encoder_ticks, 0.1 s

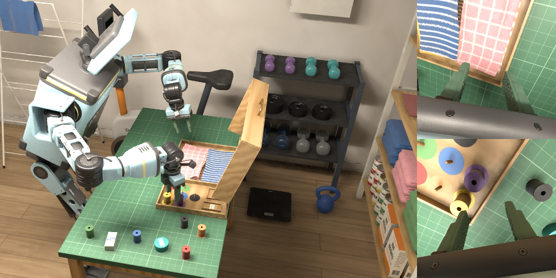R joints 109 51 -89 93 87 -87 -4, 540 -312 95, 1 1 -100, 70 -71 0, 54. L joints 117 26 -90 107 -102 88 -9, 501 72 154, 25 1 -97, -97 0 -25, 50. Torso joints 426. Base. Camera 850 -1573 1280, -11 81 -57, 98 17 4
3290,2634,1040,3103,3033,1064,2008,54,3377,2340,1025,3261,885,3054,1949,50,426,0,0,2048

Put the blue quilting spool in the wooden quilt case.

3287,2707,1051,3143,3037,1057,1974,54,3377,2340,1025,3261,885,3054,1948,50,426,0,0,2048
